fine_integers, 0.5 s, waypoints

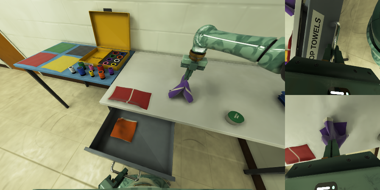R 615 -258 951, 0 0 -100, -31 -95 0, 2. L 195 87 697, 66 -55 -51, -53 14 -84, 12. Base. Head 0 49. Camera 173 0 1300, 66 0 -75, 0 -100 0
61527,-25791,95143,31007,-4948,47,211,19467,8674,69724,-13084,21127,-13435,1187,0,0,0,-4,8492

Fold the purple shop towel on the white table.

61187,-25575,97733,31003,-4946,-4,0,19480,8679,69695,-13074,21137,-13417,2,-21,11,4,-19,8490
